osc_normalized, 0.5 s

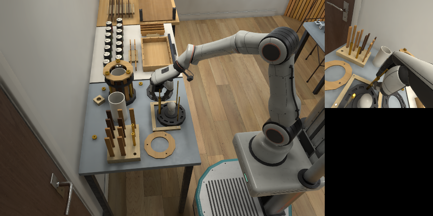R 525 -337 972, 9 12 -99, 99 -9 8, 6, tips 21 47 176, 22 87 178, 9 62 101, -14 57 90, -31 56 80. Base. Camera 606 531 1950, -7 -63 -77, -99 11 0

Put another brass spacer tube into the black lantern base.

[0.002, 0.004, 0.368, 0.000, 0.000, 0.000, 0.90, -0.001, -0.006, 0.006, 0.000, 0.000, 0.000, -0.003, -0.003, 0.025, 0.000, 0.000, 0.013, 0.006, -0.003, 0.029, 0.000, 0.000, 0.000]
